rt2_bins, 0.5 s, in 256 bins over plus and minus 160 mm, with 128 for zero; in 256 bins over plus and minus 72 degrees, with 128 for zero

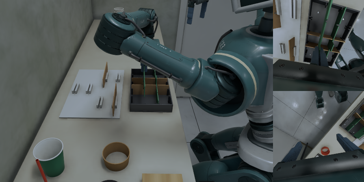R 360 -210 252, 0 0 -100, 0 100 0, 110. L 394 120 112, -3 4 -100, -76 -65 0, 2. Base. Camera -107 754 573, 53 -62 -58, -76 -66 1

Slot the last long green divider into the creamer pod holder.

0 128 128 128 128 128 128 0 128 128 110 128 128 128 255 128 128 128
